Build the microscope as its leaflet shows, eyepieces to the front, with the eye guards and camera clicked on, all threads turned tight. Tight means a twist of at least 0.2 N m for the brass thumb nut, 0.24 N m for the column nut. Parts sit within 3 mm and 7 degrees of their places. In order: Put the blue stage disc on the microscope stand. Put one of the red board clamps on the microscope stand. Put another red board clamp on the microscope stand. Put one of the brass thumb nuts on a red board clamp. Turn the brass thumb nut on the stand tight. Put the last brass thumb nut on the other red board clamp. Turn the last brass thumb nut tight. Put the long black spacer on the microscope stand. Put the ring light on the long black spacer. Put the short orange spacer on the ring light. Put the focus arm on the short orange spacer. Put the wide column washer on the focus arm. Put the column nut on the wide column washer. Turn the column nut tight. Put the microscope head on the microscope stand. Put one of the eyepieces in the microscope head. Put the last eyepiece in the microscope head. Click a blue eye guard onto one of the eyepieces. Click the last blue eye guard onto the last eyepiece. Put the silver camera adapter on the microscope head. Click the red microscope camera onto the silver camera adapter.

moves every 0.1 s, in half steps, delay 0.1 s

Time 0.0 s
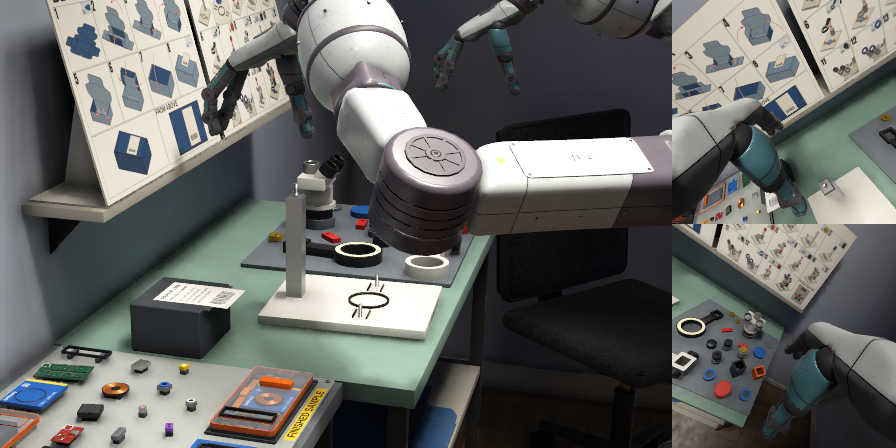C517 R567592790500600500404500528119t521486652i530630654m506630655e695577820 L472588669500600499596500472119t522514652i530370654m506370654e526583561

hold
R500496500 L500496500e499506504
R501484498e504480498 L500482500e498516516
R501468498e507460497 L503466500e497514525
R503454500e511440495 L503454500e497504528
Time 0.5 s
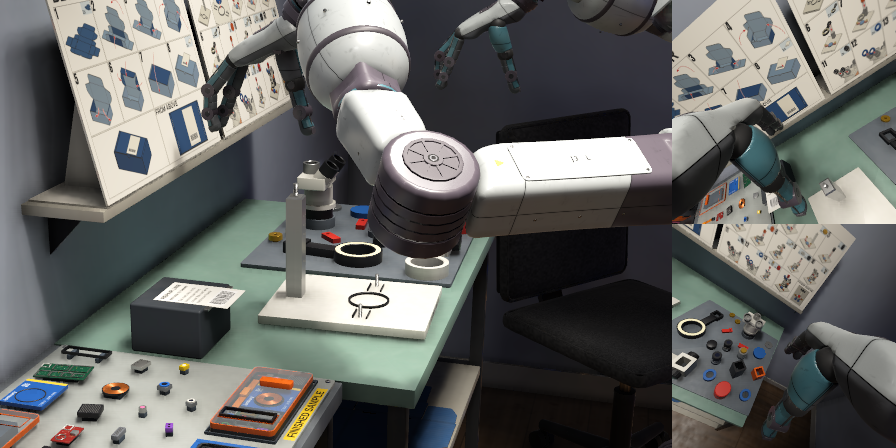C517 R567590790500600500404500528119t521486652i530630654m506630655e695575820 L472586669500600500596500471119t522514652i530370654m506370654e526585563

R502446501e512430494 L501448498e498496530
R500448500e512432494 L500450500e501488526
R500454500e509436494 L500454500e502480521
R500460500e511442495 L499460502499500502500e504478515
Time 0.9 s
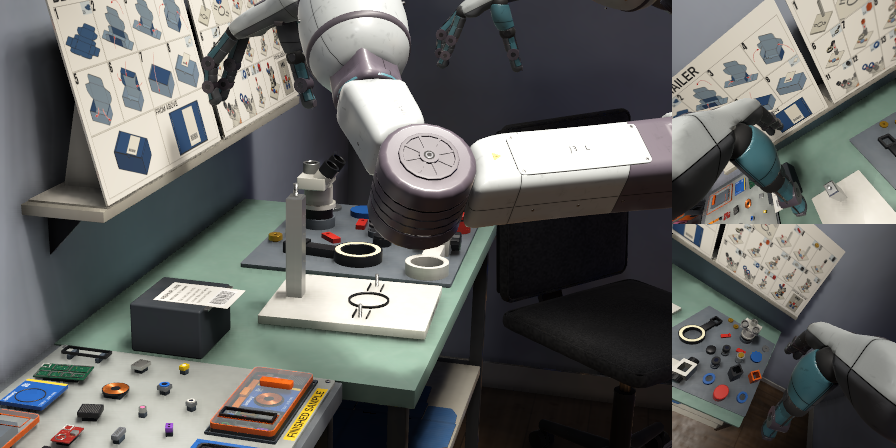C517 R568579790500600500404500528119t521486652i530630654m506630655e697561818 L472575669500600500596500472119t522514652i530370654m506370654e525584568

R500458500e509440494 L500458500e504478515
R500456500e509440494 L500458500e503478517
R500460500e509444494 L500462500e504478515
R500462500e509444494 L498462499e504478515
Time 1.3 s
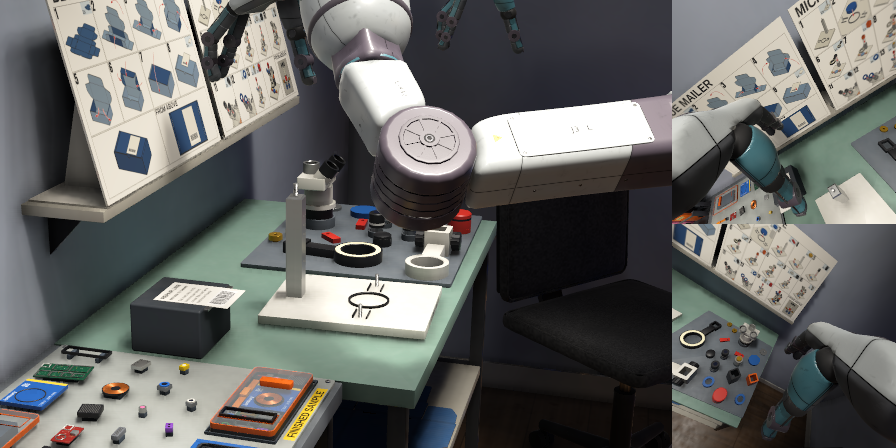C517 R568570790500600500404500528119t521486652i530630654m506630655e699548817 L472566669499600500596501471119t522514652i530370654m506370654e526579572

R499462502e509442494 L500462500e504478518
R497458500e509436494 L500460500e504480522
R497462500e509438494 L499464502e506484522
R500474500e508448496 L499476502e508492520
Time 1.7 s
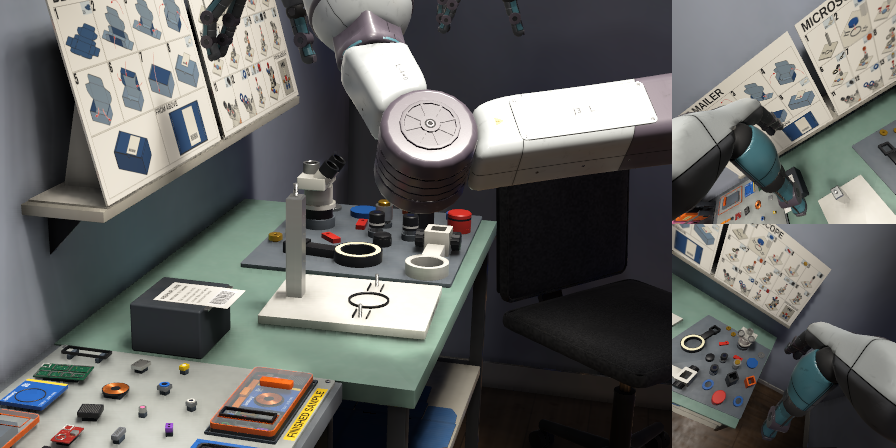C517 R567562790500600500404500528119t521486652i530630654m506630655e700536816 L472558669499600500596501471119t522514652i530370654m506370654e527575575

R500492500e507470497 L499496502500500497500e505508521
Re503490500 Le501512513
hold
hold
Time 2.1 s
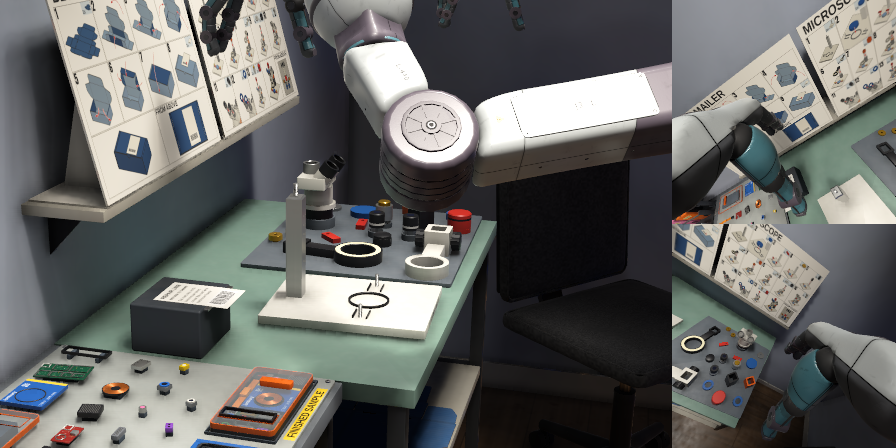C517 R567561790500600500404500528119t521486652i530630654m506630655e701529815 L472557669501600500596499471119t522514652i530370654m506370654e528576579

R500496500
hold
B492498504
B477494511
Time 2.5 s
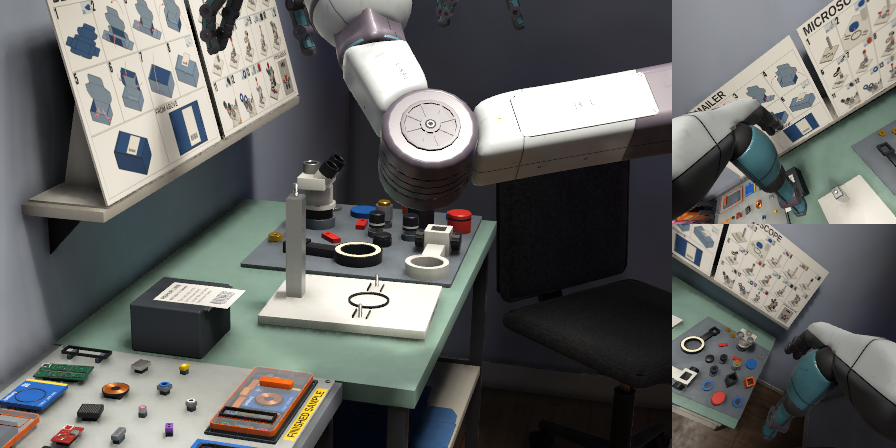C517 R567560790500600500404500528119t521486652i530630654m506630655e701529815 L472557669500600499596499471119t522514652i530370654m506370654e528575579

B462489519
B454487523
B456488522
B468491516
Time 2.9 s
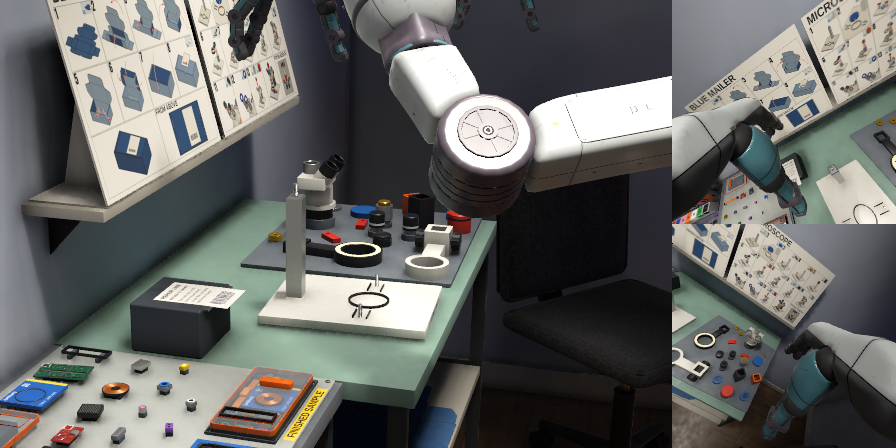C517 R576560784500600500403500523119t521486652i530630654m506630655e707528816 L487556658501600499597499477119t522514652i530370654m506370654e544575572

B485496507
hold
hold
hold
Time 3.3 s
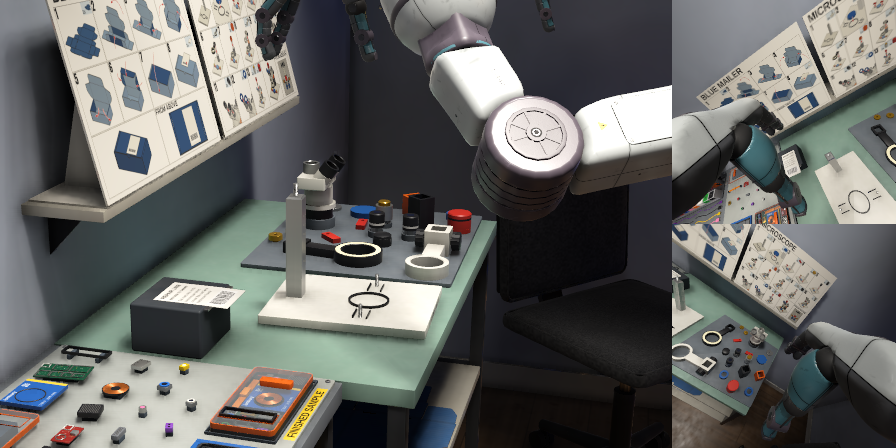C517 R579560782499600500402499521119t521486652i530630654m506630655e711529817 L493557654500600500598500478119t522514652i530370654m506370654e555575568

hold
hold
hold
hold
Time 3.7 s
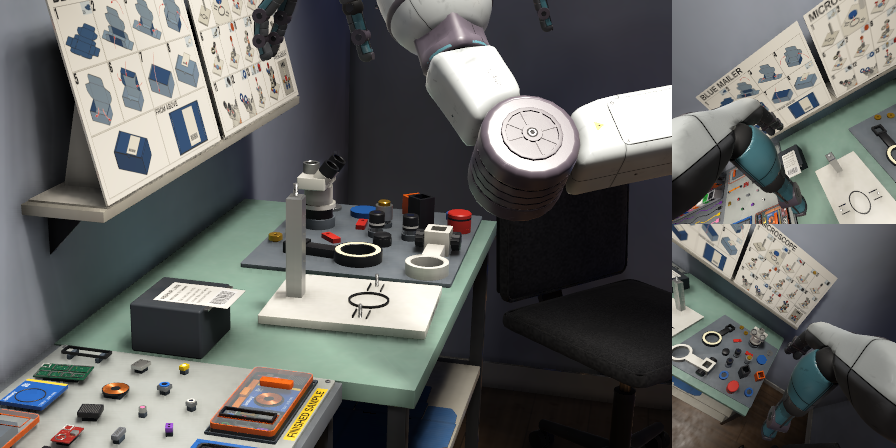C517 R579560782499600500402499521119t521486652i530630654m506630655e710528817 L493556654500600500598500478119t522514652i530370654m506370654e554575568

hold
hold
hold
L503498500
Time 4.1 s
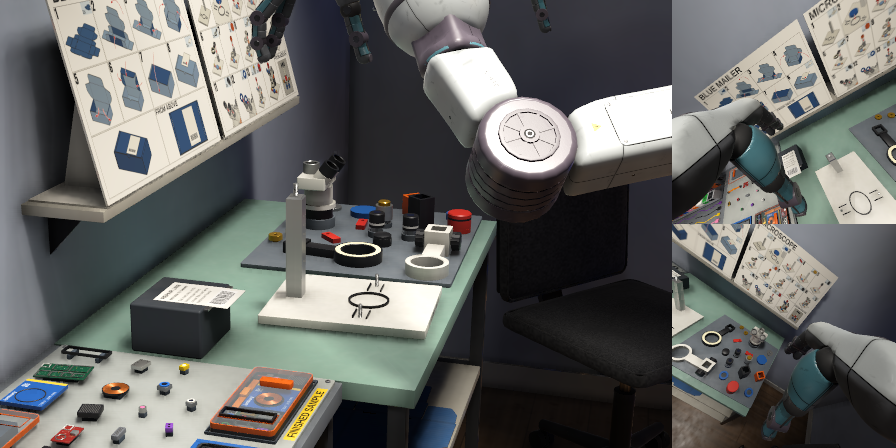C517 R578560782500600500402500521119t521486652i530630654m506630655e711529817 L492557654501600499598499478119t522514652i530370654m506370654e554575568

R500502503
R498504506
R497506508497502500500
R497506510e506508502
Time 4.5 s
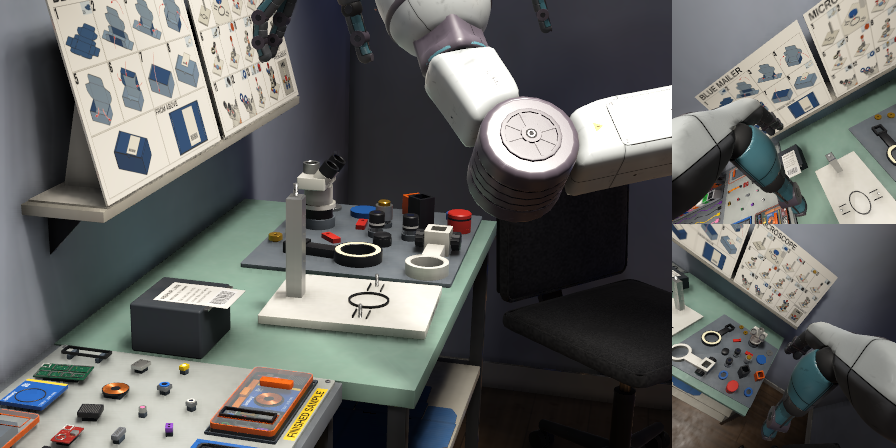C517 R579561783500600500402500521119t521486652i530630654m506630655e711529817 L492557654500600499598499478119t522514652i530370654m506370654e555575568

R498508516497502500500e506510502
R499510519496502502500e506516502
R495514521496502502500e505520504
R492516524496504502500e505520504
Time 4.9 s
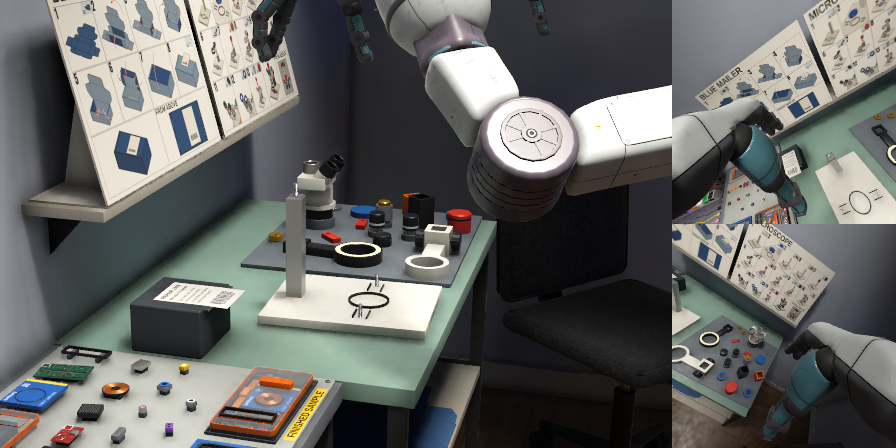C517 R578562786498600497403499523119t521486652i530630654m506630655e711532817 L493557654500600500598499478119t522514652i530370654m506370654e555575568

R493520527496504502500e500524503
R493522527494504501500e499530504
R491524526493502503500e502530504
R490526527493502503500e499534504
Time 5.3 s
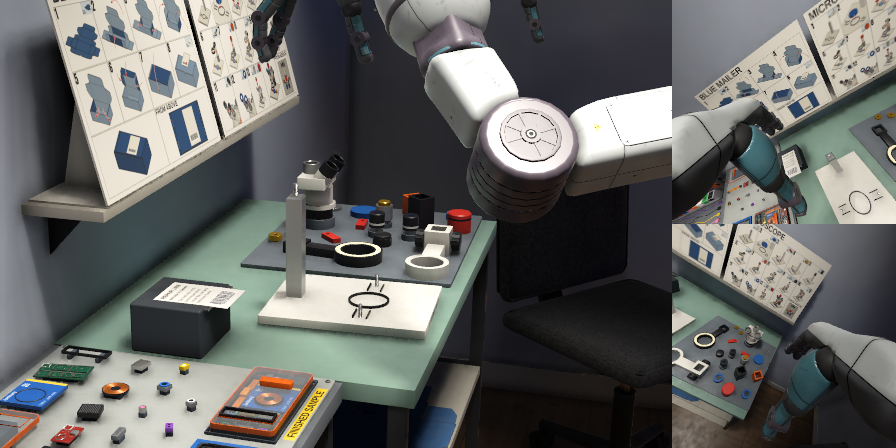C517 R576566791497600494403499526119t521486652i530630654m506630655e712537818 L492557654500600500598499478119t522514652i530370654m506370654e554576568

R487530528493502503500e496536505
R483534527493504503500e494538505
R480538525493502503500e489536505
R479540522493502503500e491538506
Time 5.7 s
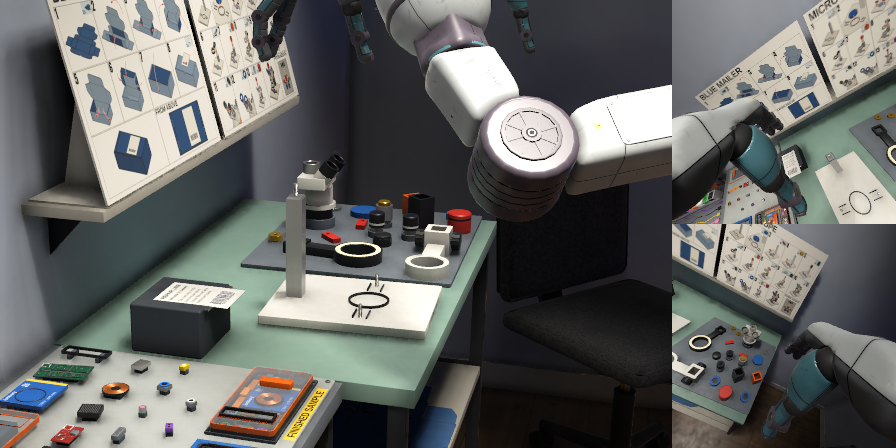C517 R574573797495599488404499528119t521486652i530630654m506630655e711544819 L493557654500600500598499478119t522514652i530370654m506370654e555575568

R476540520494500501500
R473540517494500501500
R469546515494500501500
R467548511496500502500e478528504
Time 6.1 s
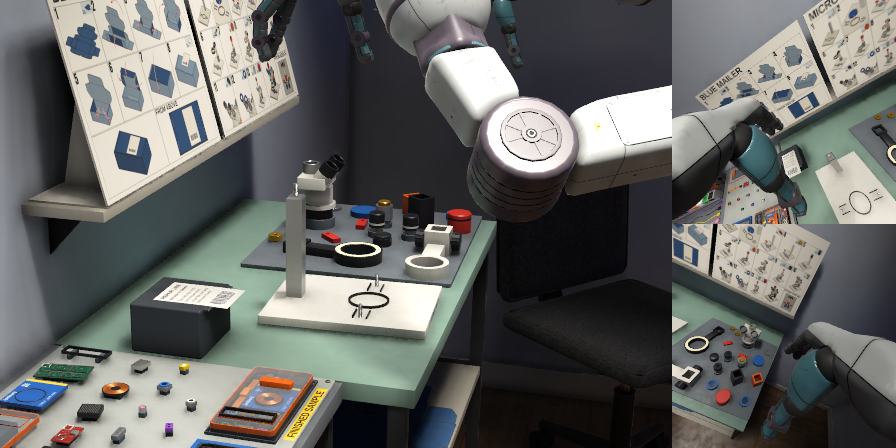C517 R568581800495599484404499528119t521486652i530630654m506630655e708553820 L492557654500600500598499478119t522514652i530370654m506370654e554575568

R464548506496498502500e475526504
R460544504496496502500e470522503
R458548497497496500500e459532502
R454542496499496502500e457530501
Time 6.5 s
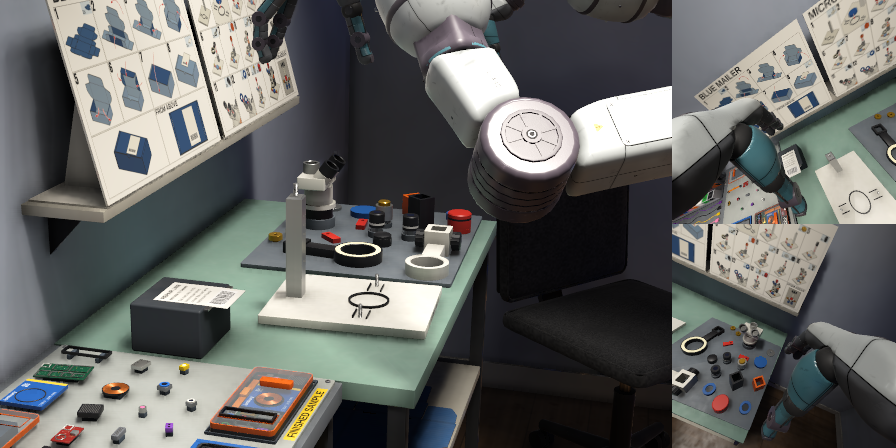C517 R561591802494598480403500526119t521486652i530630654m506630655e702560821 L493557654501600499598499478119t522514652i530370654m506370654e555576568

R454544492499496502500e460524501
R454542489500494500500e460518501
R453538486500494500500e451514499
R452536485503494500500e454512499
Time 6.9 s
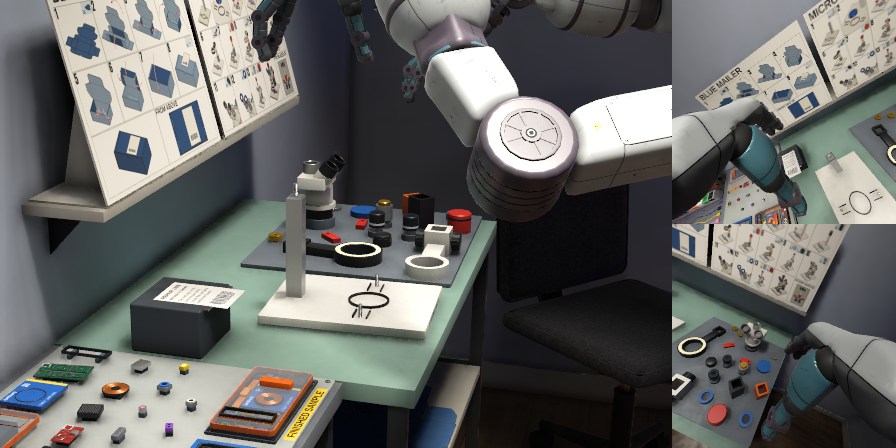C517 R552600800495598479403500522119t521486652i530630654m506630655e693565821 L492557654500600499598499478119t522514652i530370654m506370654e554575568

R450534484504492501500e452510498
R452532481504492501500e452504498
R453528483504492501500e455500497
R456524483506494499500e454496496
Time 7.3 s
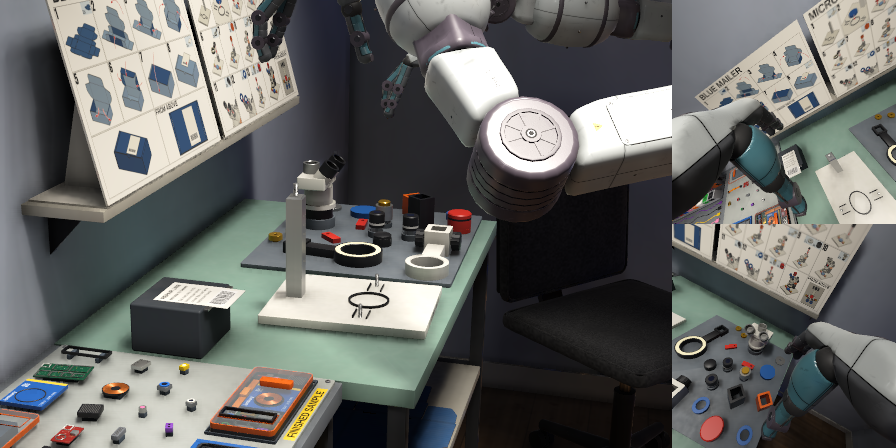C517 R542607796497598481401500517119t521486652i530630654m506630655e683567820 L492557654500600499598499478119t522514652i530370654m506370654e555575568

R457522484507494500500e452494495
R460520484508494499500e456490496
R461516486507492500500e459488495
R464512489509492501500e462486495
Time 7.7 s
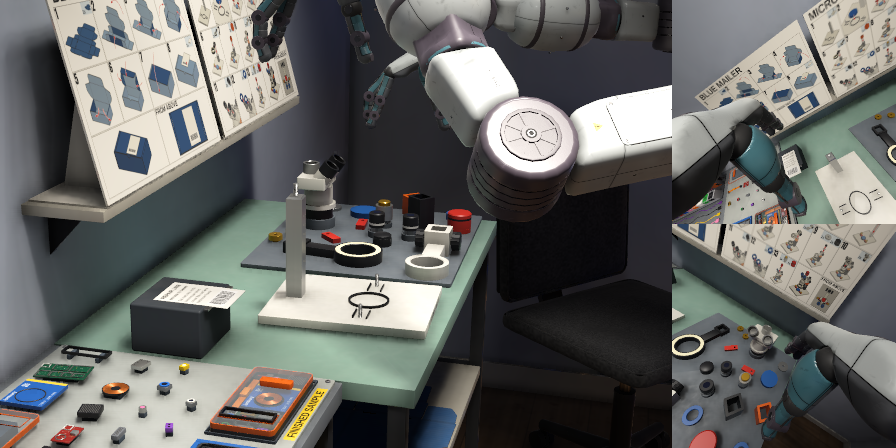C517 R533611793498599486401500512119t521486652i530630654m506630655e673566819 L492557654500600499598499478119t522514652i530370654m506370654e554575568

R467510491510494500500e465486494
R470508493510496500500e465484494
R471506492507496500500e467486494
R475504494507496500500e472484495
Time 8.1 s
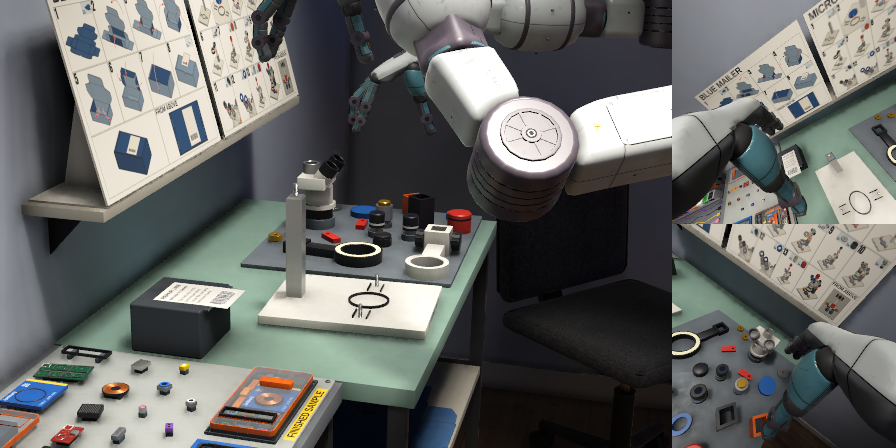C517 R526613792499600492400500508119t521486652i530630654m506630655e666563818 L492557654500600499598499478119t522514652i530370654m506370654e554575568

R478504496507496500500e476484495
R481504499507496500500e476482495
R483500500507496500500e481484496
R486498499e485488497
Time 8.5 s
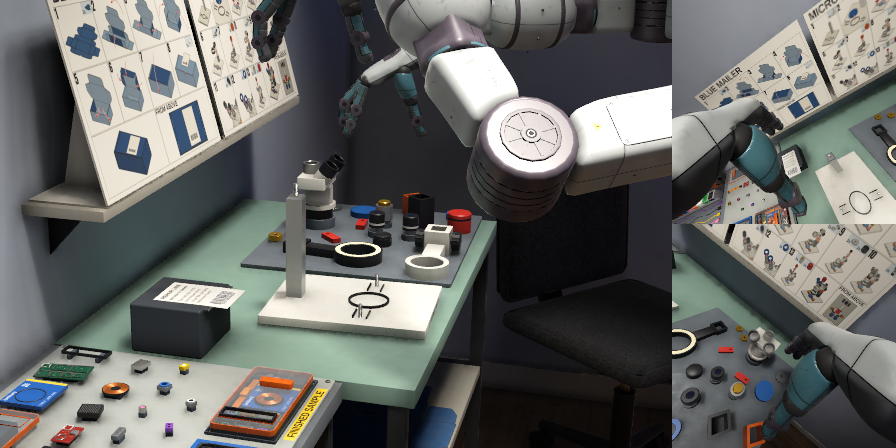C517 R522614791499600496400500505119t521486652i530630654m506630655e660560817 L492557654500600499598499478119t522514652i530370654m506370654e554575568

R488500499504498501500e490494497
R493500500504498501500e490494497
R494500501
hold
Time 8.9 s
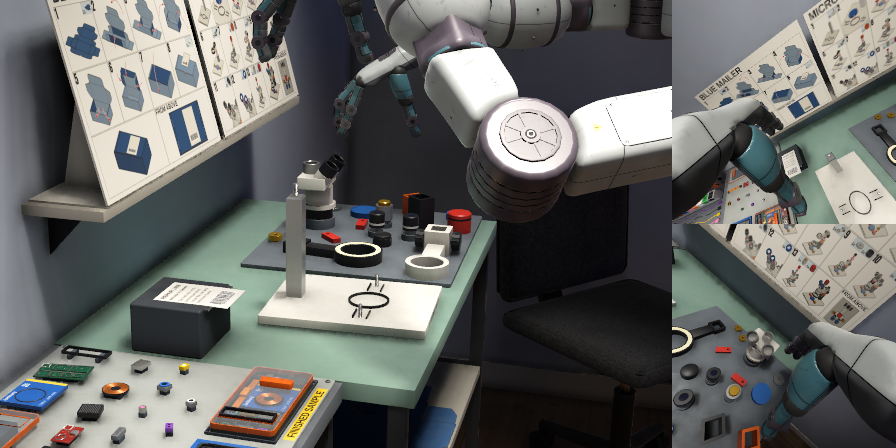C517 R520614792499600500400499504119t521486652i530630654m506630655e658558816 L492557654500600499598499478119t522514652i530370654m506370654e554576568

hold
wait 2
R500500500501500498500
Ri501500500m501500500
Ri503500500m502500500
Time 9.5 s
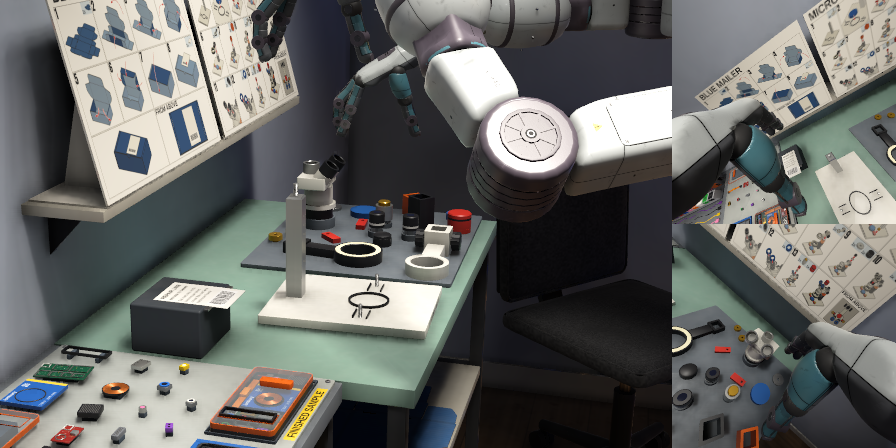C517 R520614792500600500400500503119t521486652i530630654m506630655e657558816 L492557654500600499598499478119t522514652i530370654m506370654e554575568

Ri503500500m503500500
hold
hold
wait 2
R496516502500512500500i501497501m500499500 L511500478e509482460
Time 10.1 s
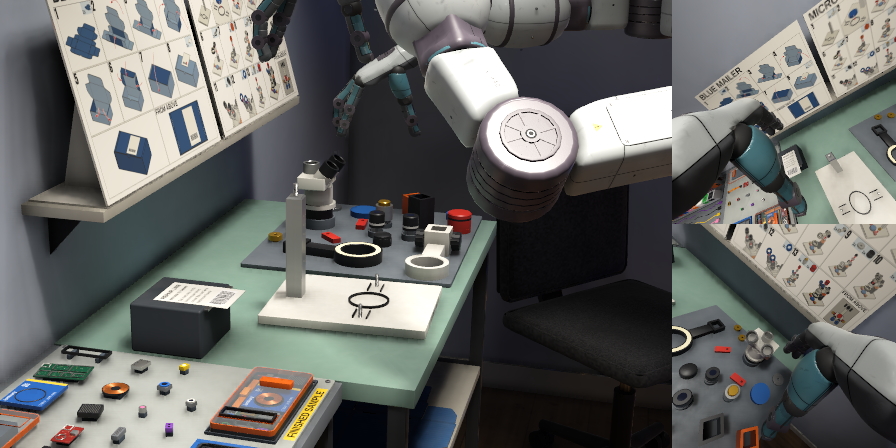C517 R520614792500600500400500503119t521486652i533629654m509630655e657557816 L492557654500600499598499478119t522514652i530370654m506370654e554575568

R491534506500526500500t500504501i501493501m500496500 L524498453e520466418
R488552503500540500500t500507501i500490501m500492500 L537496425e534450381
R488558503500552500500t500510501i500490500m500490500 L545498410e542460380
R488562503502562501500t500510500i500490500m500490500 L550496396e554470374
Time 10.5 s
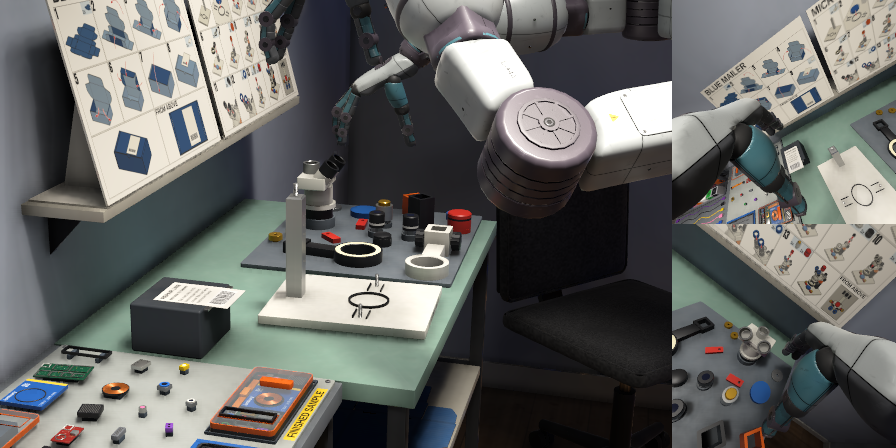C517 R518620793500600500402500519113t522490653i534622655m509626654e655559815 L497557646500600499598500478119t522514652i530370654m506370654e558570555

R488566506502566501500t500510500i500490500m500490500 L554498391e565474372
R488564506502566501500t500510500i500490500m500490500 L556500388e572482379
R488564506502566501500t500510500i500491500m500489500 L557498386
R489568505503564500500t500505500i500496500m500495500 L557500386
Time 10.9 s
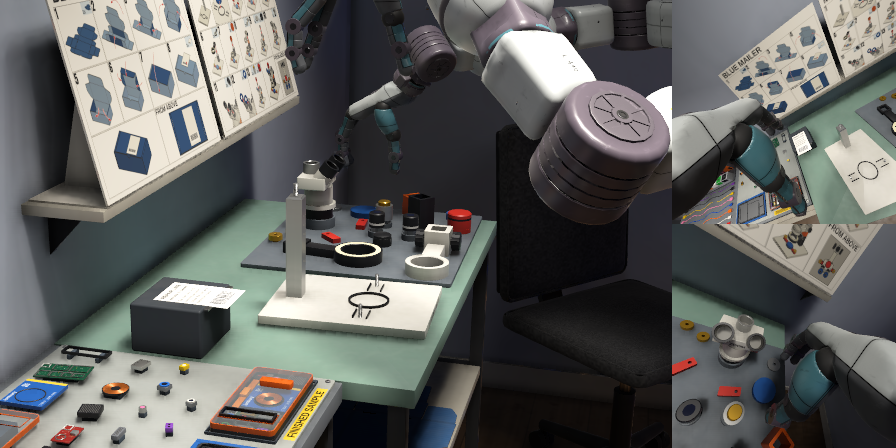C517 R516633794500600499420500560086t522503653i534608655m509613654e647563812 L507557625500600499598500478119t522514652i530370654m506370654e570564530

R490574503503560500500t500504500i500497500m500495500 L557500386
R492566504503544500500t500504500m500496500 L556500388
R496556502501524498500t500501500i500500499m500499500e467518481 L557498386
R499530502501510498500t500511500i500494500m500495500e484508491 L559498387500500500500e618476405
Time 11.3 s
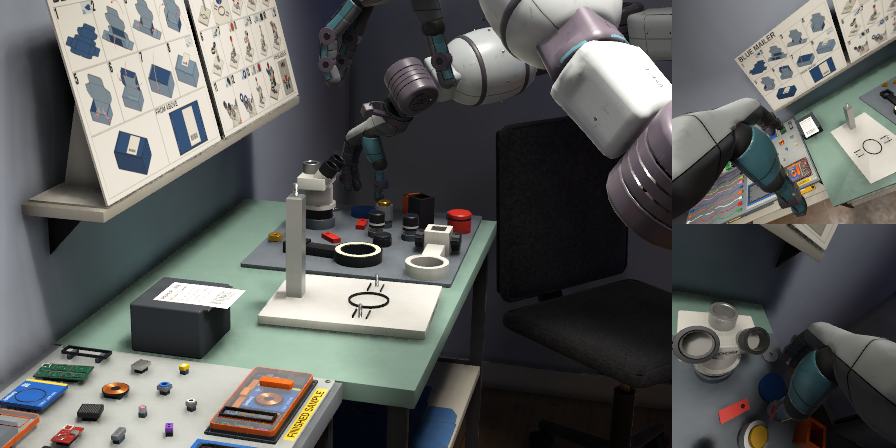C517 R514647795499600499449500586073t522510653i534603655m509605654e636570807 L519557602500600500598500478119t522514652i530370654m506370654e588565510

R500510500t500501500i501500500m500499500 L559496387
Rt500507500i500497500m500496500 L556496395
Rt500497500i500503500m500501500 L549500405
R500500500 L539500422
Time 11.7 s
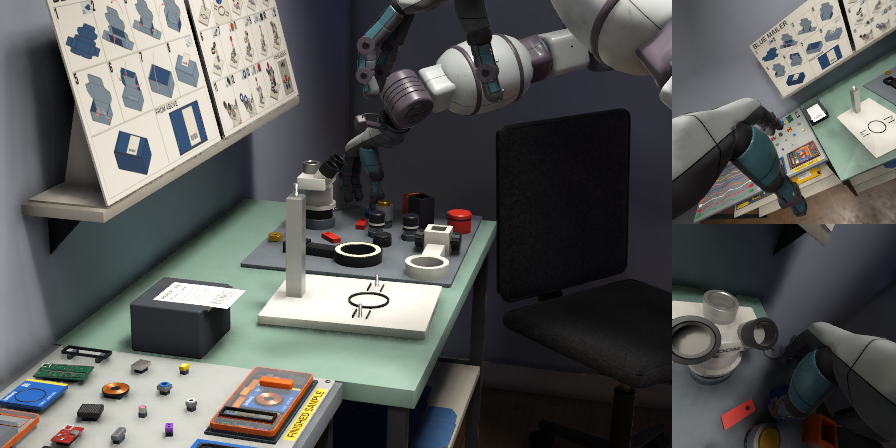C517 R514651795500600500453500588065t522516653i534601655m509602655e634571805 L531557580500600500598500478119t522514652i530370654m506370654e613559492

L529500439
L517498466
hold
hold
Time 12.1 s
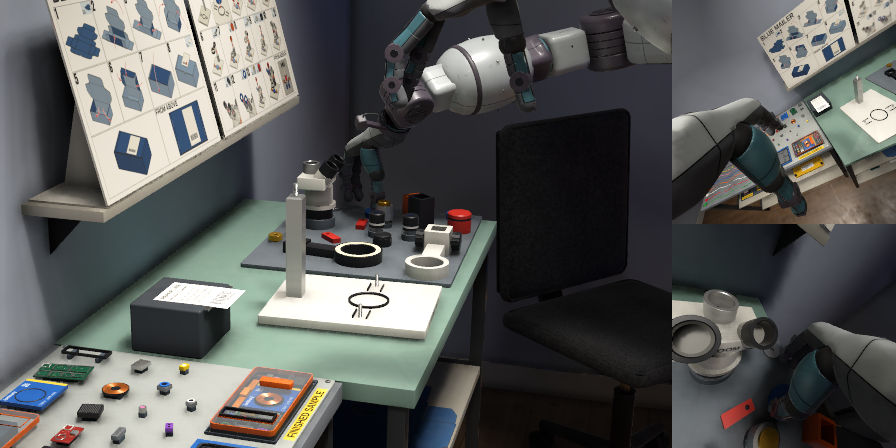C517 R514651795500600500453500588068t522514653i534603655m509603655e634571805 L537557567500600500598500478119t522514652i530370654m506370654e631553484

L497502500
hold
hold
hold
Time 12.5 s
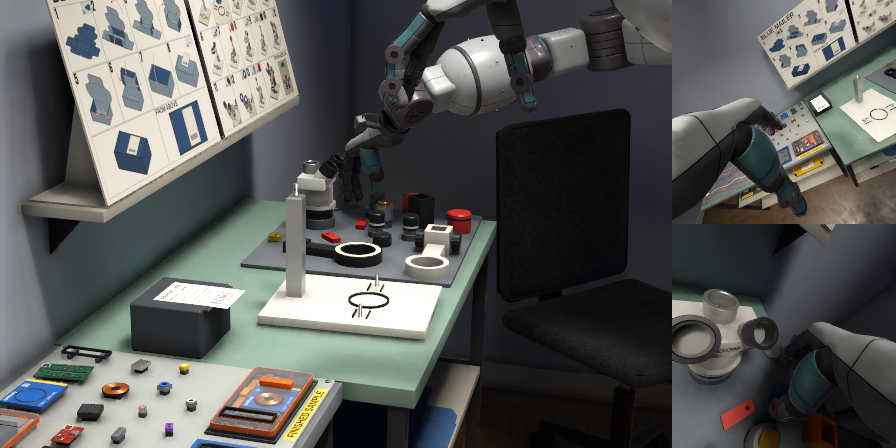C517 R514651795500600500453500588068t522514653i534603655m509603655e634571805 L537557567500600500598500478119t522514652i530370654m506370654e631552484

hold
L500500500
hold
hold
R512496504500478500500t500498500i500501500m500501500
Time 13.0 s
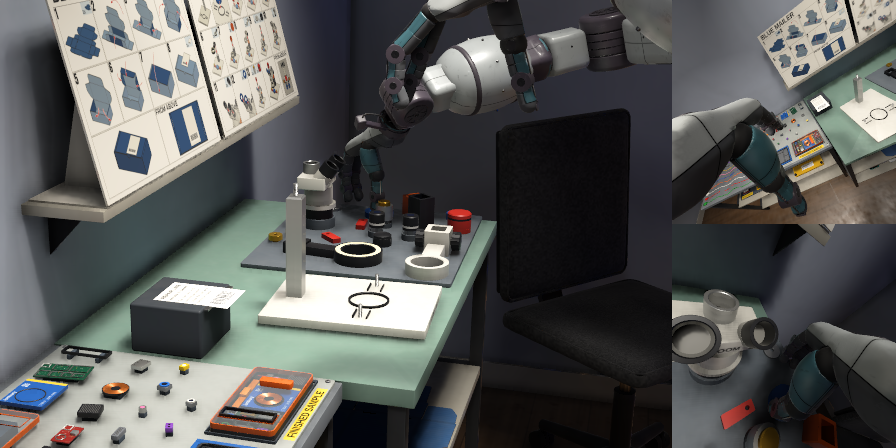C517 R514651795500600500453500588068t522514653i534603655m509603655e634571805 L537557567500600500598500478119t522514652i530370654m506370654e631552484

R524494505500454500500t500496500i500503500m500504500
R532492503499442502500i500503500
R532494493499442502500e568484532
R527502487499450502500e552486523
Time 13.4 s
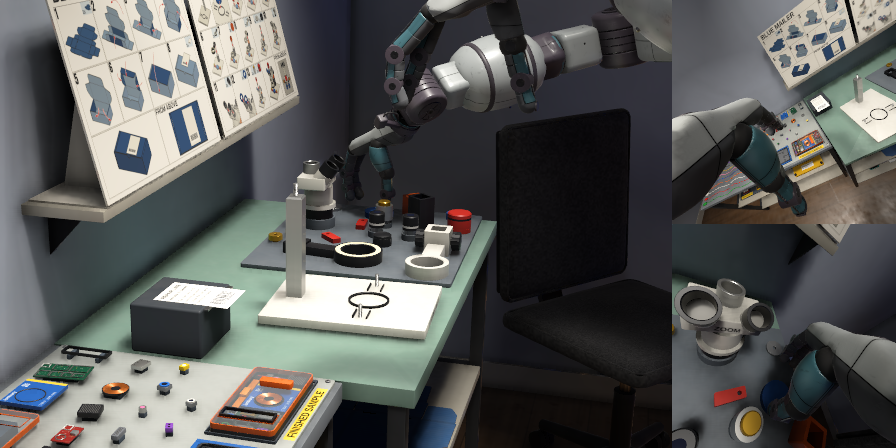C517 R517650796500600500433500574074t521511653i534605655m509606655e643570810 L537557567500600500598500478119t522514652i530370654m506370654e631552484

R517508483499462502500
R509510487497478500500
hold
R502500501 L500500500
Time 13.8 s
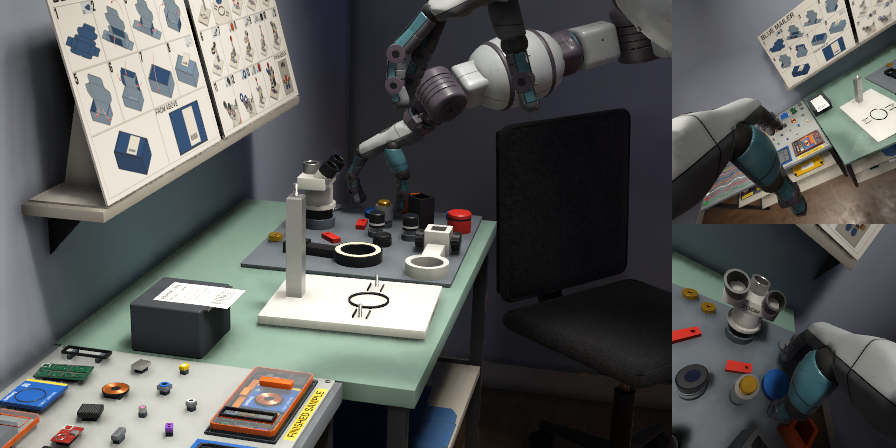C517 R521651793499600500415499553075t521510653i534606655m509606654e651568813 L538557567500600500598500478119t522514652i530370654m506370654e631552484

hold
hold
hold
R500502500
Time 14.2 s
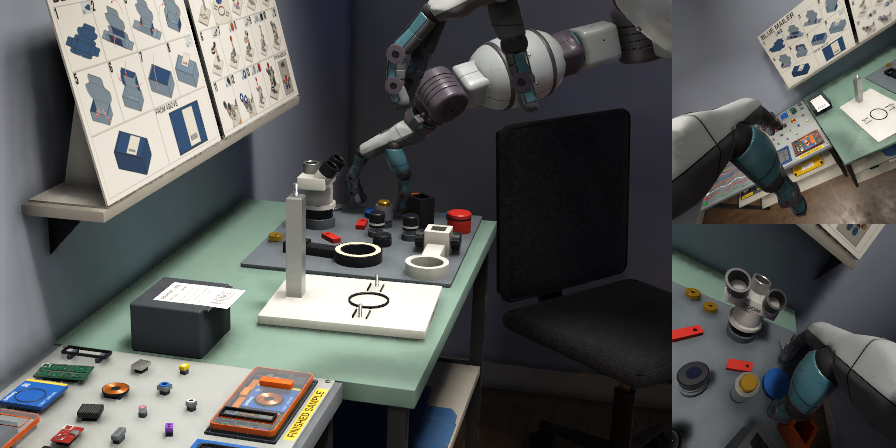C517 R521651793499600500415500552075t521510653i534606655m509606654e651568813 L538557567500600500598500478119t522514652i530370654m506370654e631552484

R499506502
R499510502503500500500
R497512500
R498512499
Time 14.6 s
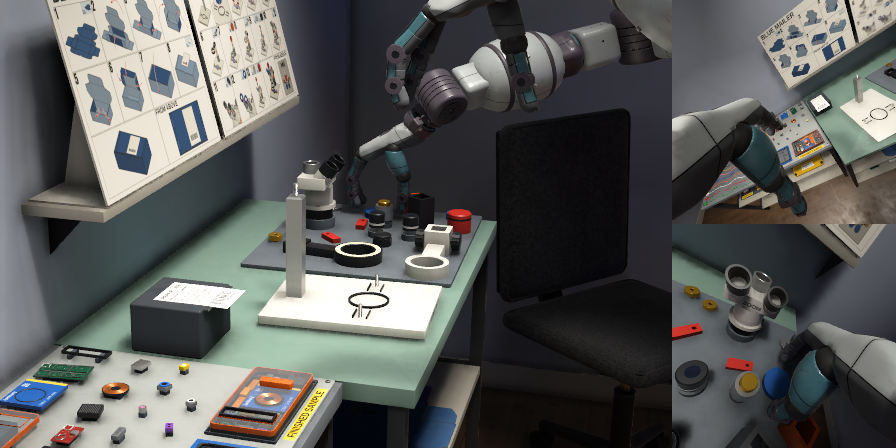C517 R521652793500600501415499552075t521510653i534606655m509606654e651569813 L538557567500600500598500478119t522514652i530370654m506370654e631552484

R500512500
R500512500
R500512500
R500512500
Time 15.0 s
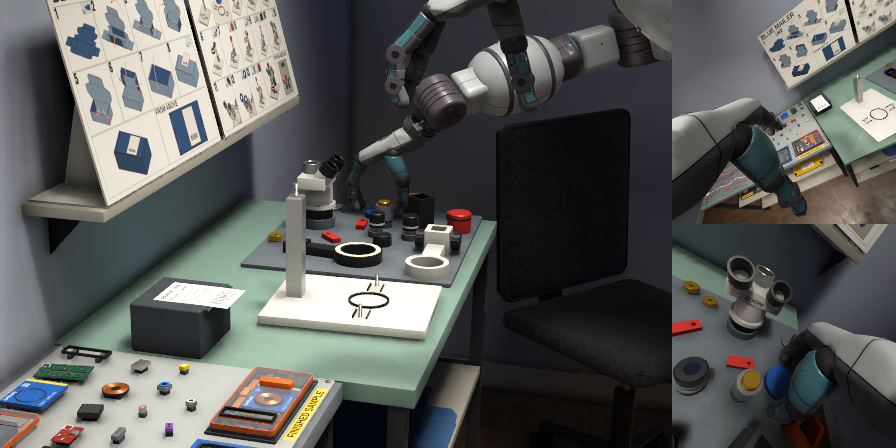C517 R521655793500600501415499552075t521510653i534606655m509606654e651570813 L538557567500600500598500478119t522514652i530370654m506370654e631552484

R500512500
R500500500
hold
hold
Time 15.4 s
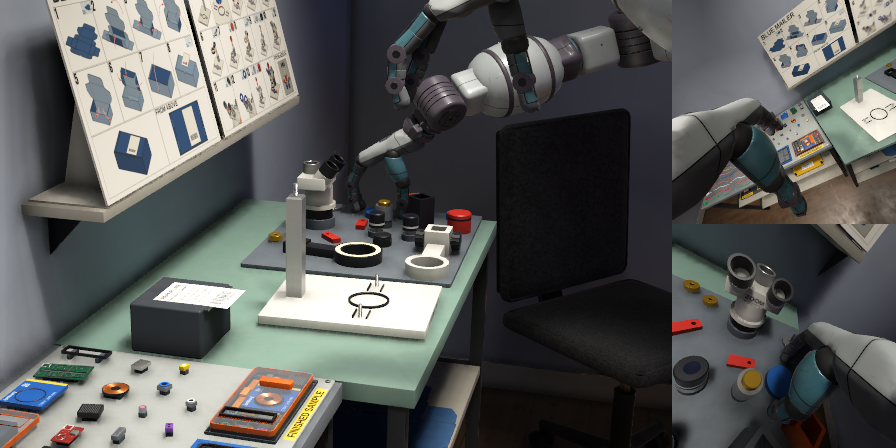C517 R521655793500600501415499552076t521510653i534606655m509607654e650570813 L538557567500600500598500478119t522514652i530370654m506370654e631552484

hold
hold
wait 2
R500498500
hold
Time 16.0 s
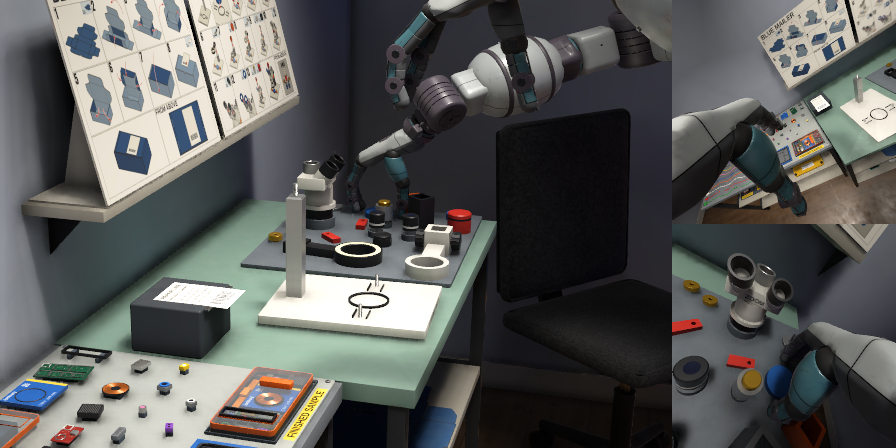C517 R521655793500600501415499552076t521510653i534606655m509607654e650570813 L538557567500600500598500478119t522514652i530370654m506370654e631552484

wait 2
Rt500502500i500498500m500498500
Rt500506500i500495500m500495500
hold
Rt500505500i500495500m500495500
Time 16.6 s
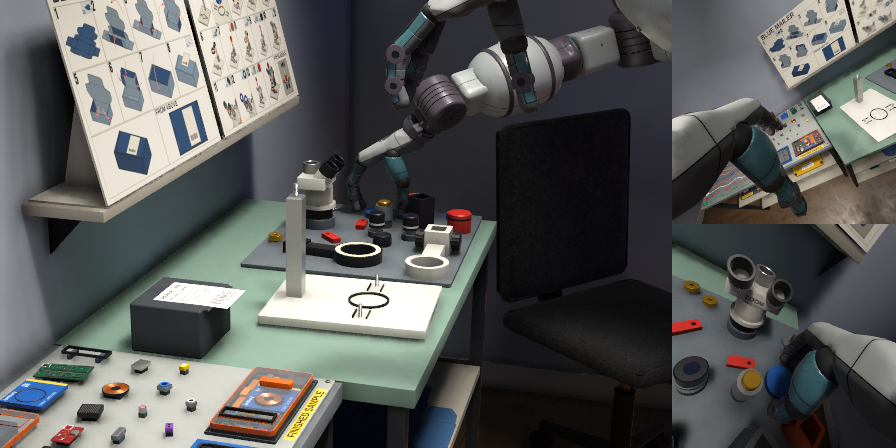C517 R521655793500600501415499552072t521512653i534604655m509604655e651570813 L538557567500600500598500478119t522514652i530370654m506370654e631552484

Rt500504500i500495500m500495500
Rt500504500i500495500m500495500
Rt500504500i500495500m500495500
Rt500504500i500495500m500495500
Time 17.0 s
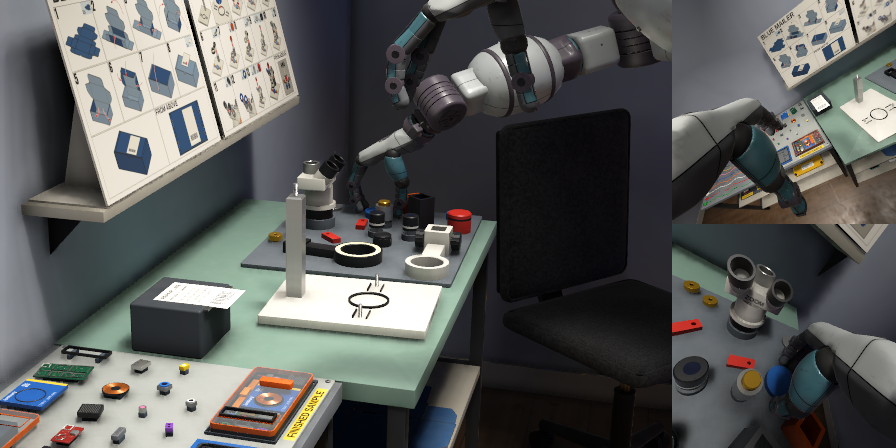C517 R521655793500600501415499552059t522517653i534597655m509598655e651570813 L538557567500600500598500478119t522514652i530370654m506370654e631552484

Rt500504500i500495500m500495500
Rt500499500i500499500m500495500
Rm500495500
Rt500502500i500498500m500499500
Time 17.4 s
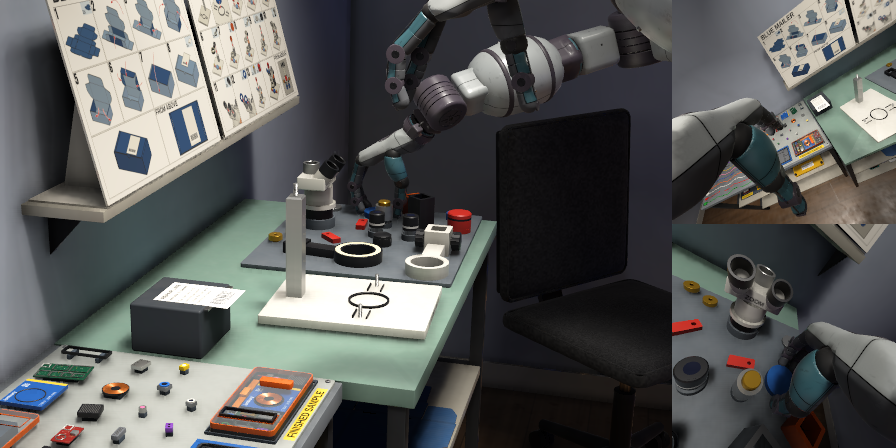C517 R521655793500600501415499552053t521519653i534593655m509592655e651570813 L538557567500600500598500478119t522514652i530370654m506370654e631552484

Rt500509499i499496499m500499499
Rt501513499i499494499m500497499
Rt501513498i499494499m500495498
Rt501513498i500493499
hold
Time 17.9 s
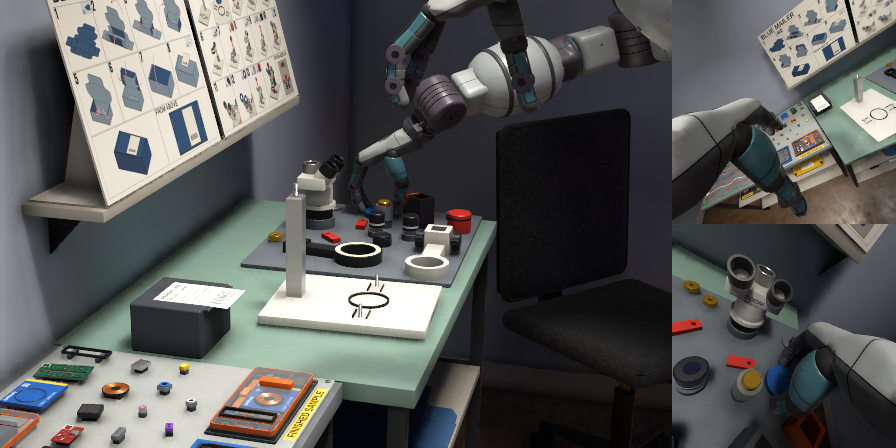C517 R521655793500600501415499552050t521521653i534593655m509591654e651570813 L538557567500600500598500478119t522514652i530370654m506370654e631552484

Rm500494499
hold
R500498500
R500484500
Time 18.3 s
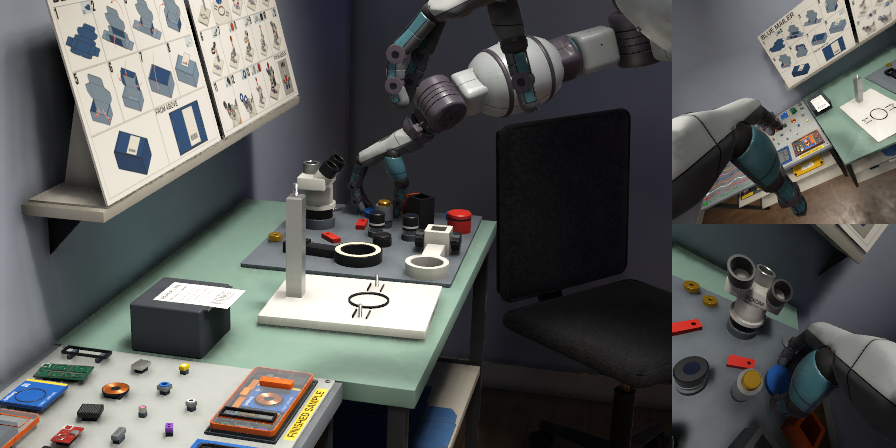C517 R521655793500600501415499552050t521521653i534592655m509591654e651570813 L538557567500600500598500478119t522514652i530370654m506370654e631552484

R500466500
R500444503
R503426502
R505406496500498500500e516464509
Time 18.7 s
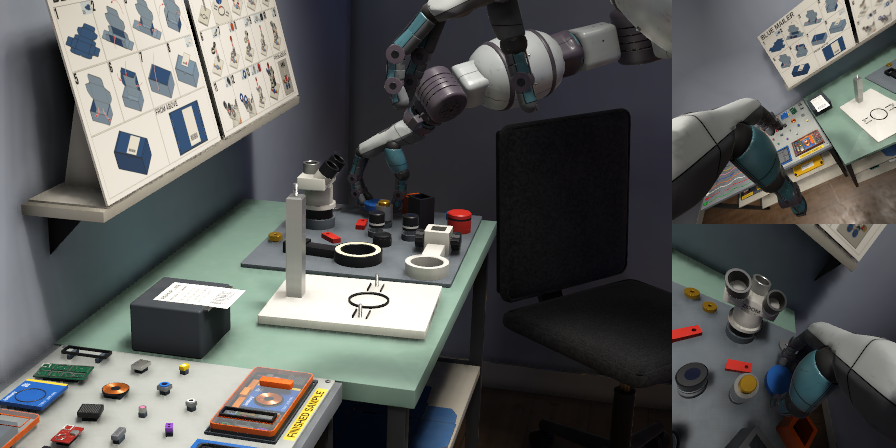C517 R521649793500600501415499552050t521521653i534592655m509591654e652569814 L537557567500600500598500478119t522514652i530370654m506370654e631552484

R509398484498496499500e516458509
R509400457498494499500
R505412427500494500500
R502434395501492498500
